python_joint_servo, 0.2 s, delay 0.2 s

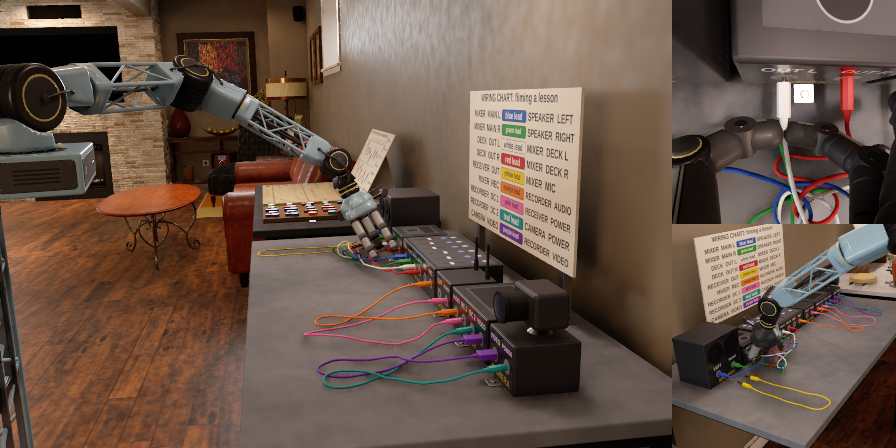R joints -48 83 -51 69 49 34 104, 918 247 32, 38 -25 -89, -25 -96 16, 0, tips 0 -12 157, 30 103 172, 0 9 159, -30 103 172. Torso joints 643. Camera 284 -1398 469, 29 94 -20, 95 -30 -3
arm.servo_j([-0.845, 1.457, -0.892, 1.197, 0.850, 0.587, 1.821])
arm.gripper.move(0.000)
arm.move_thumb(0.000, -0.012, 0.157)
arm.move_index(0.030, 0.103, 0.172)
arm.move_middle(0.000, 0.009, 0.159)
arm.move_ring(-0.030, 0.103, 0.172)
torso.move(0.643)

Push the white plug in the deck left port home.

arm.servo_j([-0.819, 1.473, -0.900, 1.147, 0.841, 0.609, 1.834])
arm.move_thumb(0.000, 0.005, 0.146)
arm.move_index(0.030, 0.095, 0.176)
arm.move_middle(0.000, -0.019, 0.140)
arm.move_ring(-0.030, 0.098, 0.175)
